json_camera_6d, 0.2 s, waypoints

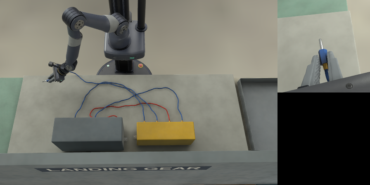R -590 -86 1663, -75 40 52, -24 -90 36, 16. Base. Camera 1547, 1 -43 -90
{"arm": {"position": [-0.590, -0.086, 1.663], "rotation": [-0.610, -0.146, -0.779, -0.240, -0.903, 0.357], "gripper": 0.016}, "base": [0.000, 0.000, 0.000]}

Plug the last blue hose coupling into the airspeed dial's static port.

{"arm": {"position": [-0.543, -0.066, 1.650], "rotation": [-0.573, -0.018, -0.820, -0.388, -0.875, 0.291], "gripper": 0.000}, "base": [0.000, 0.000, 0.000]}
